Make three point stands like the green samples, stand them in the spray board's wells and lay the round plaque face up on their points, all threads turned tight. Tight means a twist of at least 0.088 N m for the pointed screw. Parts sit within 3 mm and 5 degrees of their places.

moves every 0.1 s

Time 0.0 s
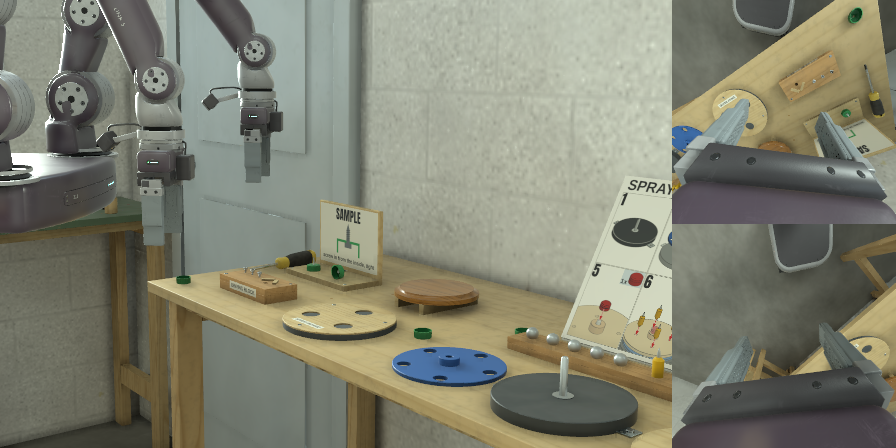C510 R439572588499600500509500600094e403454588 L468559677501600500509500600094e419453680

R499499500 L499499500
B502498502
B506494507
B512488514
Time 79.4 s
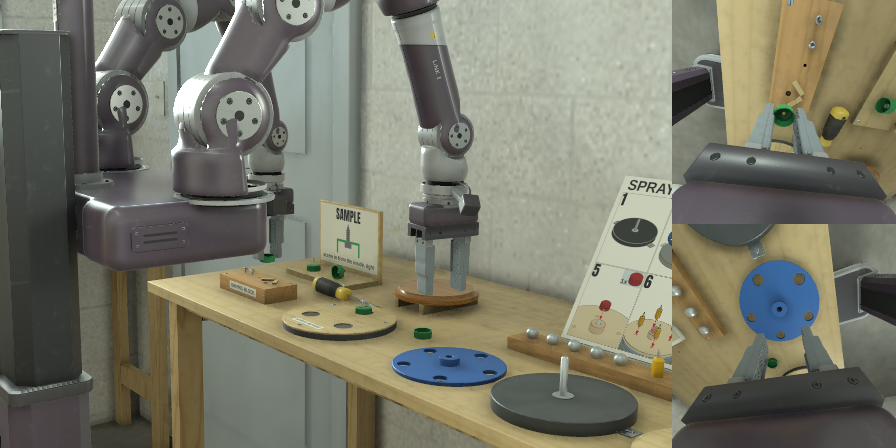C510 R543590584500600500412500453049e517470570 L472597684500600500581500559029e453476665

hold
hold
hold
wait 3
L497508503
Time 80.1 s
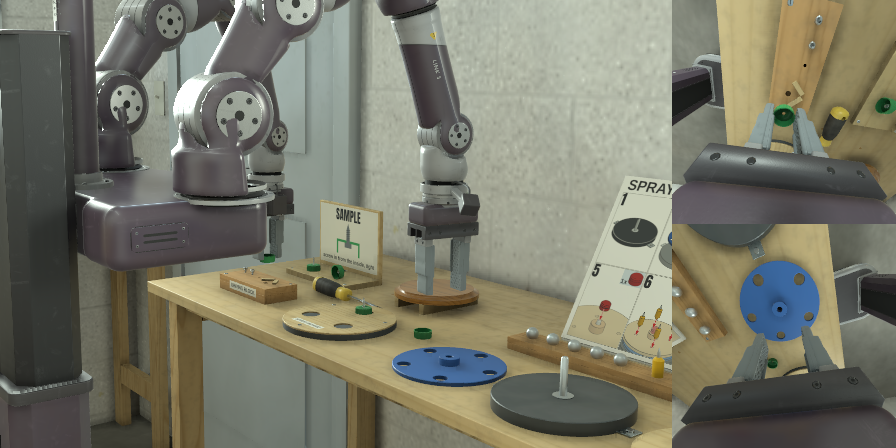C510 R543590584500600500411500454049e517470570 L472597684500600500581500559029e453476665

L495517506
L495523507
L495523505
L498517503
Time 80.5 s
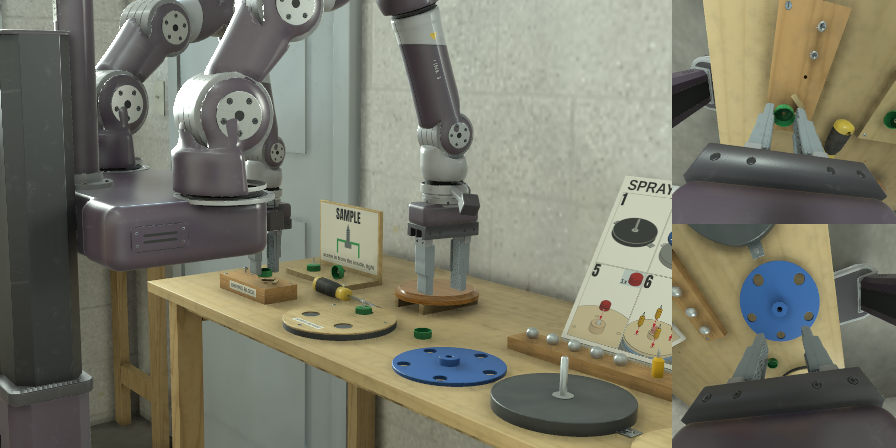C510 R543590584500600500411500454049e517470570 L470606687500600500581500559029e455484670

L500509501
L502503501
L502500501
hold
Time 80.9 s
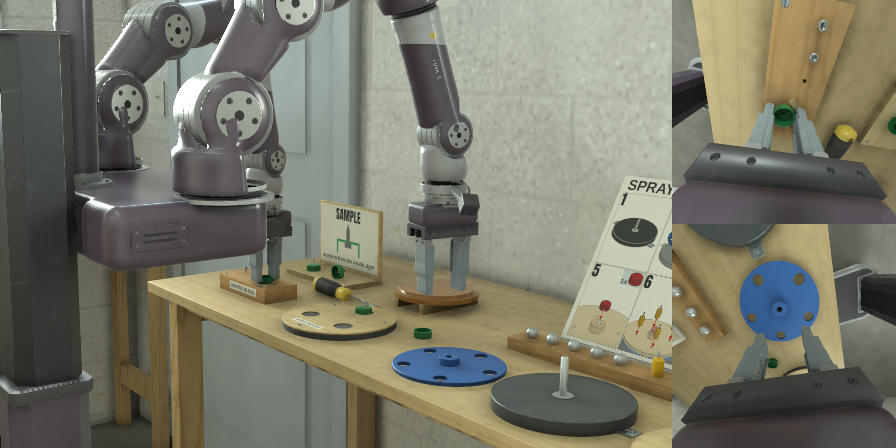C510 R543590584500600500411500454049e516470570 L471609688500600500581500559029e456486671

hold
hold
L500500500500500500513
hold
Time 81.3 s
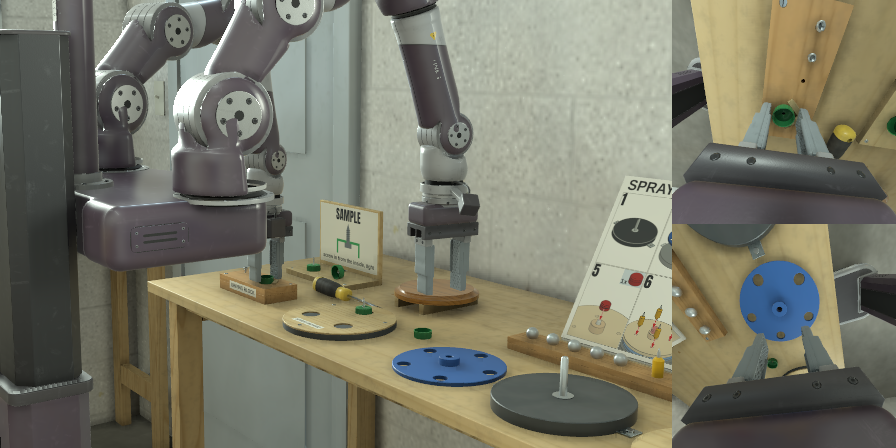C510 R543590584500600500411500454049e517470570 L471609688500600500581500559042e456486671

hold
hold
R499499500 L499496500
L498492500
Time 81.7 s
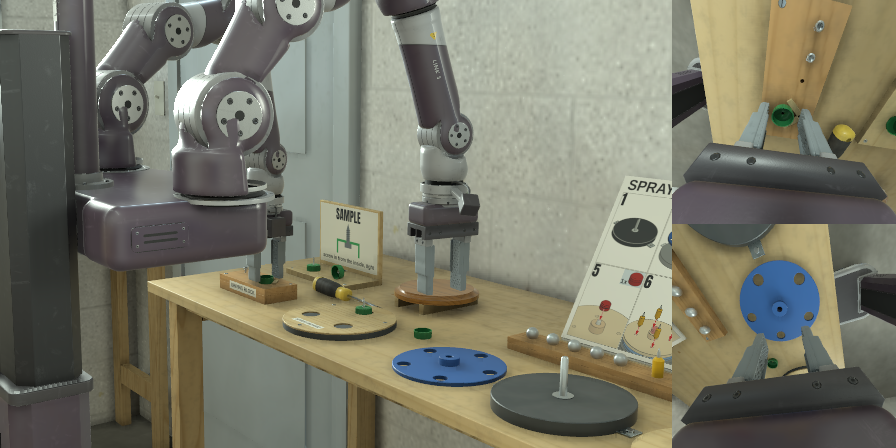C510 R543590584500600500411500454049e516470570 L471608688500600500581500559042e456486671

L496489506
L492489515
L487490525
L484493532
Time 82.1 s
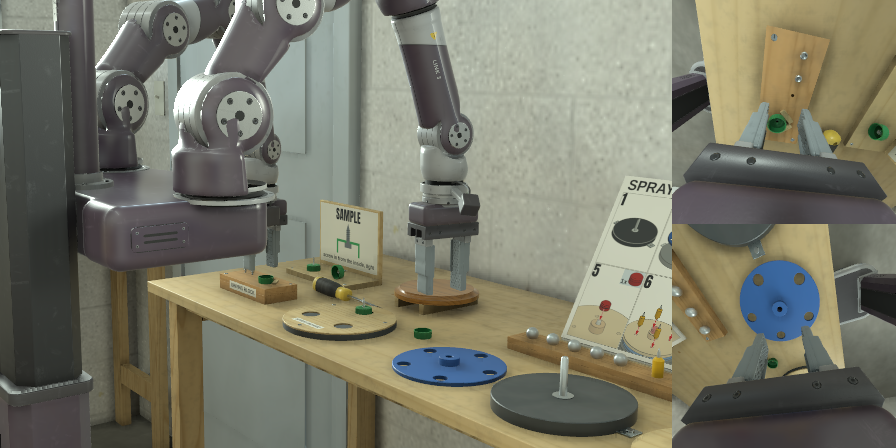C510 R543590584500600500411500454049e516470570 L467604696500600500581500559042e451484673

L484496531
L488498524
L493498515
hold
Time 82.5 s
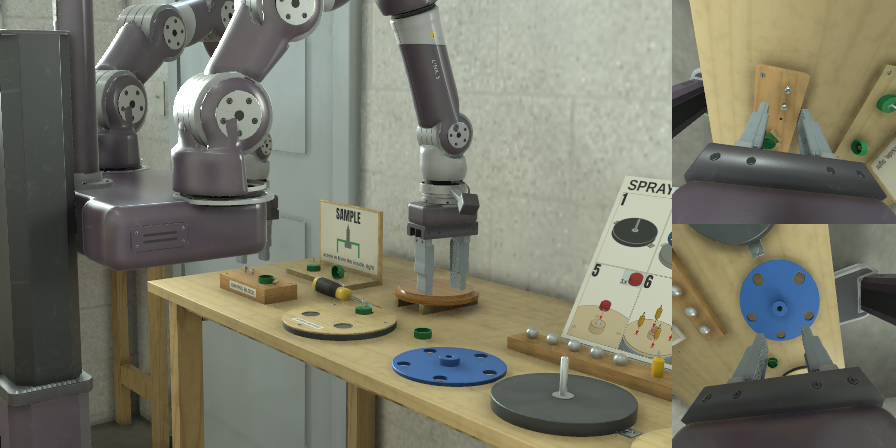C510 R543590584500600500411500454049e516470570 L463603705500600500581500559042e446485678

L498499500
L499499499
hold
L500501500500500500482
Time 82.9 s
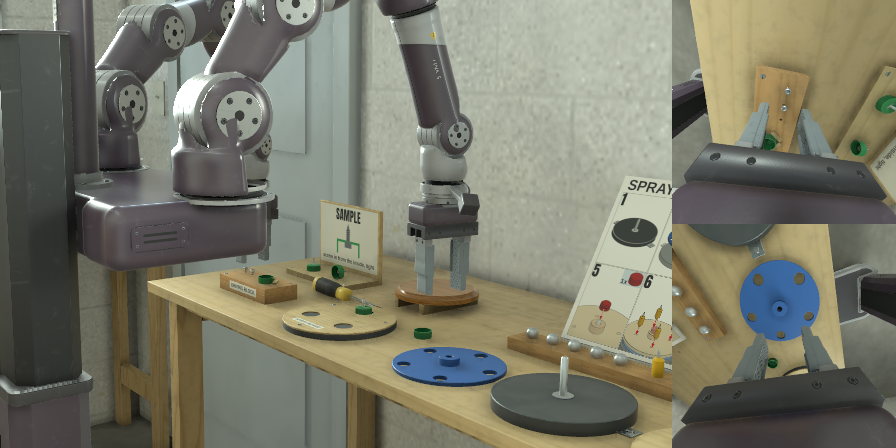C510 R543590584500600500411500454049e516470570 L463603706500600500581500559038e446485678

L499504500
L499508499
L499510499
L499510499
